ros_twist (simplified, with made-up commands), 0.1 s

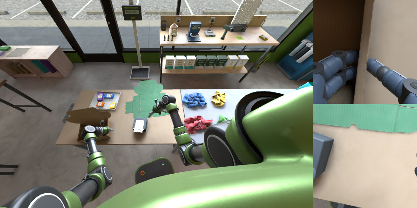R 501 -178 981, 17 -2 -98, 0 -100 2, 126, tips 0 -75 146, 12 74 147, -12 74 147. L 545 276 861, 35 4 -94, -12 -99 -8, 5, tips 0 9 145, 12 -13 146, -12 -13 146. Base. Head -20 57. Camera 99 -23 1801, 51 -18 -84, -34 -94 0

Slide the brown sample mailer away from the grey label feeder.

right_twist: {linear: {x: 0.000, y: 0.000, z: 0.000}, angular: {x: 0.00, y: 0.00, z: 0.00}}
right_gripper: {position: 0.126}
right_thumb: {thumb_x: 0.000, thumb_y: 0.000, thumb_z: 0.000}
right_index: {index_x: 0.000, index_y: 0.000, index_z: 0.000}
right_middle: {middle_x: 0.000, middle_y: 0.000, middle_z: 0.000}
left_twist: {linear: {x: 0.025, y: 0.183, z: -0.005}, angular: {x: 0.00, y: 0.00, z: 0.00}}
left_gripper: {position: 0.000}
left_thumb: {thumb_x: 0.000, thumb_y: 0.000, thumb_z: 0.000}
left_index: {index_x: 0.000, index_y: 0.000, index_z: 0.000}
left_middle: {middle_x: 0.000, middle_y: 0.000, middle_z: 0.000}
cmd_vel: {linear: {x: 0.000, y: 0.000}, angular: {z: 0.00}}
head: {pan: 0.00, tilt: 0.00}
